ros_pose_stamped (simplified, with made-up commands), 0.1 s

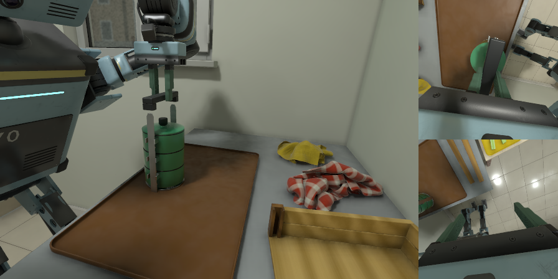R 418 -272 343, 0 0 -100, 0 -100 0, 110. L 429 171 242, 0 0 -100, -99 -17 0, 25. Base. Camera 774 -280 324, -40 85 -33, 90 44 3
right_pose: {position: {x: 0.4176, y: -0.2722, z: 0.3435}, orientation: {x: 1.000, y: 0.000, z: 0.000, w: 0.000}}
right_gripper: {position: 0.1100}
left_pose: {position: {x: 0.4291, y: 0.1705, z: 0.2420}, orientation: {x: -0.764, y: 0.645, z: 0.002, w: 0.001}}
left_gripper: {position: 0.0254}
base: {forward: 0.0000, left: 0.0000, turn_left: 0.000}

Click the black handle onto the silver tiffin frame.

right_pose: {position: {x: 0.4175, y: -0.2723, z: 0.3435}, orientation: {x: 1.000, y: 0.000, z: 0.000, w: 0.000}}
left_pose: {position: {x: 0.4291, y: 0.1705, z: 0.2390}, orientation: {x: -0.764, y: 0.645, z: 0.002, w: 0.001}}
left_gripper: {position: 0.0000}
